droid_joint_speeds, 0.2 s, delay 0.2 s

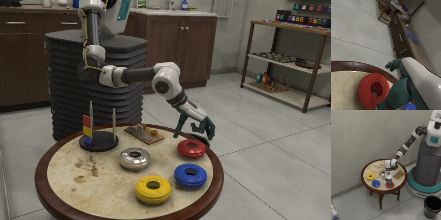R joints 31 30 88 45 -68 -25, 587 -375 578, 3 1 -100, 92 38 3, 96, tips 15 -12 123, 24 105 124, 6 106 125, -10 40 67, -22 39 60. Torso joints 138. Base. Camera 765 -1253 1030, -29 88 -38, 94 33 6

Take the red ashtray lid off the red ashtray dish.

[0.01, -0.06, -0.19, 0.01, 0.12, -0.14, 0.00, 0.000, 0.000, 0.000, 0.000, 0.000, 0.000, 0.000, 0.000, 0.000, 0.000, 0.000, 0.000, 0.000, 0.000, 0.000, 0.000, 0.000, 0.000, 0.00]
